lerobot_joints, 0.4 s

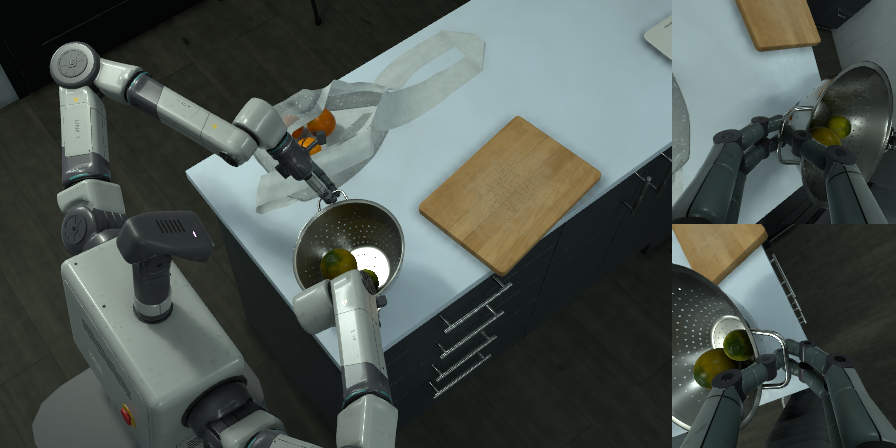R joints 0 132 36 138 -78 55 8, 426 -167 147, 49 6 -87, -35 -90 -26, 0, tips 0 -4 143, 12 5 145, -12 4 144. L joints -42 116 65 137 100 -43 149, 531 99 149, 31 -58 -75, -32 -81 50, 0, tips 0 4 143, 12 -6 145, -12 -4 145. Torso joints 178. Camera -11 -750 1722, 28 43 -86, 80 -59 -4
{"right_j1.pos": -0.2, "right_j2.pos": 132.4, "right_j3.pos": 35.7, "right_j4.pos": 138.2, "right_j5.pos": -77.6, "right_j6.pos": 55.4, "right_j7.pos": 7.6, "right_grip.pos": 0, "right_thumb_x.pos": 0.0, "right_thumb_y.pos": -3.7, "right_thumb_z.pos": 142.6, "right_index_x.pos": 11.5, "right_index_y.pos": 5.5, "right_index_z.pos": 145.1, "right_middle_x.pos": -11.5, "right_middle_y.pos": 4.2, "right_middle_z.pos": 144.2, "left_j1.pos": -42.1, "left_j2.pos": 116.5, "left_j3.pos": 65.4, "left_j4.pos": 136.6, "left_j5.pos": 99.6, "left_j6.pos": -43.5, "left_j7.pos": 148.6, "left_grip.pos": 0, "left_thumb_x.pos": 0.0, "left_thumb_y.pos": 3.8, "left_thumb_z.pos": 142.5, "left_index_x.pos": 11.5, "left_index_y.pos": -6.1, "left_index_z.pos": 145.5, "left_middle_x.pos": -11.5, "left_middle_y.pos": -4.1, "left_middle_z.pos": 144.5, "t1.pos": 178.0}

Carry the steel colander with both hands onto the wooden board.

{"right_j1.pos": 1.1, "right_j2.pos": 131.3, "right_j3.pos": 36.4, "right_j4.pos": 136.9, "right_j5.pos": -75.1, "right_j6.pos": 57.4, "right_j7.pos": 4.9, "right_grip.pos": 0, "right_thumb_x.pos": 0.0, "right_thumb_y.pos": 3.9, "right_thumb_z.pos": 138.6, "right_index_x.pos": 11.5, "right_index_y.pos": -0.7, "right_index_z.pos": 142.3, "right_middle_x.pos": -11.5, "right_middle_y.pos": -0.9, "right_middle_z.pos": 141.9, "left_j1.pos": -40.6, "left_j2.pos": 117.0, "left_j3.pos": 66.9, "left_j4.pos": 135.4, "left_j5.pos": 102.8, "left_j6.pos": -44.9, "left_j7.pos": 147.6, "left_grip.pos": 0, "left_thumb_x.pos": 0.0, "left_thumb_y.pos": -3.9, "left_thumb_z.pos": 138.7, "left_index_x.pos": 11.5, "left_index_y.pos": 3.0, "left_index_z.pos": 141.5, "left_middle_x.pos": -11.5, "left_middle_y.pos": 2.8, "left_middle_z.pos": 141.6, "t1.pos": 178.3}
